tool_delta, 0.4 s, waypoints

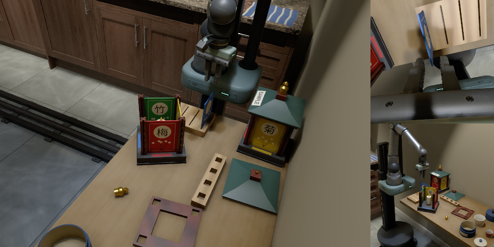R 126 491 801, 0 100 0, -84 0 54, 22. Camera 686, 5 65 76, 100 -8 0

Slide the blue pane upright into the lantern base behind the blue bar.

R492494537501500483501
